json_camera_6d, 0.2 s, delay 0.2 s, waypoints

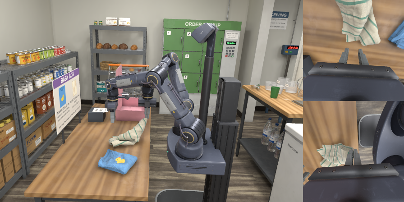R -29 98 1452, -4 95 30, 100 4 0, 3. L -235 114 1391, -3 95 30, 0 30 -95, 30. Base. Camera 666, 4 -95 -30
{"right": {"position": [-0.029, 0.098, 1.452], "rotation": [0.013, -0.299, 0.954, 0.999, 0.038, -0.001], "gripper": 0.003}, "left": {"position": [-0.235, 0.114, 1.391], "rotation": [0.999, 0.034, 0.009, -0.001, 0.299, -0.954], "gripper": 0.030}, "base": [0.000, 0.000, 0.000]}

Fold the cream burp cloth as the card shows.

{"right": {"position": [-0.029, 0.098, 1.452], "rotation": [0.012, -0.299, 0.954, 0.999, 0.037, -0.001], "gripper": 0.006}, "left": {"position": [-0.235, 0.122, 1.395], "rotation": [0.999, 0.037, 0.007, -0.004, 0.302, -0.953], "gripper": 0.030}, "base": [0.000, 0.000, 0.000]}
